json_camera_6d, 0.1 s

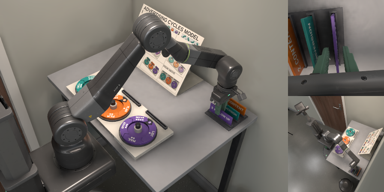R 327 60 1378, 0 73 68, -77 43 -46, 26. Base. Camera 1040, 0 -73 -68
{"arm": {"position": [0.327, 0.060, 1.378], "rotation": [0.633, 0.528, -0.566, -0.774, 0.433, -0.462], "gripper": 0.026}, "base": [0.000, 0.000, 0.000]}

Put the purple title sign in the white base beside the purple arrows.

{"arm": {"position": [0.327, 0.062, 1.380], "rotation": [0.633, 0.528, -0.567, -0.774, 0.434, -0.461], "gripper": 0.026}, "base": [0.000, 0.000, 0.000]}
